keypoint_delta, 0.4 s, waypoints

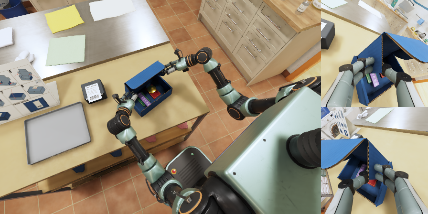R 36 727 552, -79 61 7, 34 34 88, 1, tips 0 -10 146, 12 7 147, -12 8 146. L -146 729 394, 5 52 85, 87 -44 22, 6, tips 0 14 148, 12 -8 145, -12 -11 147. Base. Camera 1780, 2 91 41, 100 -2 0

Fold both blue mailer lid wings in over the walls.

R498519486481469509479471499t500512494i500491497m500490496 L502507503499495503510491506t500484493i500508498m500514496 B500500500
